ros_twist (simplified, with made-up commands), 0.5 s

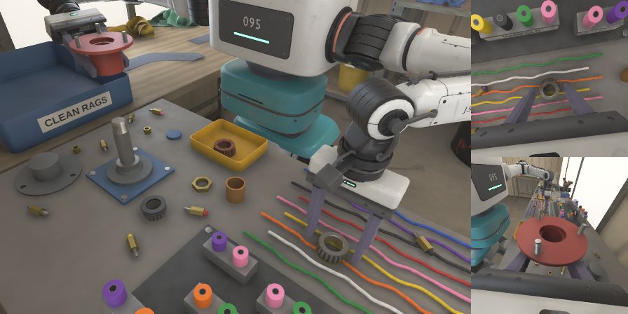R 373 -248 1031, 7 89 -45, 100 -8 -1, 71. L 365 357 880, 0 1 -100, 1 -100 -1, 75. Base. Camera 740 432 1326, -62 -49 -62, -63 77 2

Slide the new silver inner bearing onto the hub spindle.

right_twist: {linear: {x: 0.000, y: 0.000, z: 0.000}, angular: {x: 0.00, y: 0.00, z: 0.00}}
right_gripper: {position: 0.061}
left_twist: {linear: {x: 0.000, y: -0.001, z: -0.018}, angular: {x: 0.00, y: 0.00, z: 0.00}}
left_gripper: {position: 0.035}
cmd_vel: {linear: {x: 0.000, y: 0.000}, angular: {z: 0.000}}
